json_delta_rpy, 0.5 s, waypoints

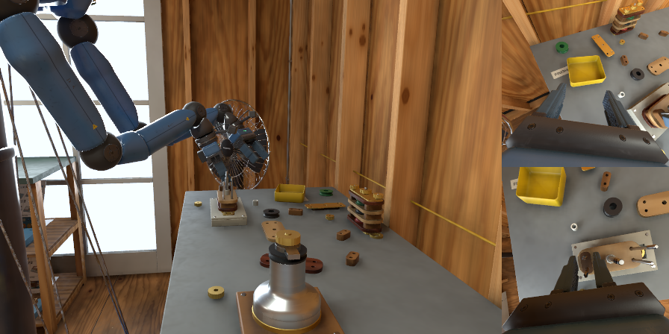R 520 117 961, 43 -1 -91, -1 -100 0, 30. L 652 281 997, 58 -43 -69, -61 -79 -2, 70. Base. Camera 444 -1023 1227, 13 97 -20, 99 -13 0

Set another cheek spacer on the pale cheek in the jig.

{"right": {"position": {"x": 0.6, "y": -0.8, "z": 69.6}, "rotation": {"roll": -0.1, "pitch": 0.1, "yaw": 0.0}, "grip": 0.68}, "left": {"position": {"x": -0.6, "y": -0.9, "z": 0.1}}, "base": {"forward": -0.2, "left": -0.4, "turn_left": 0.0}}
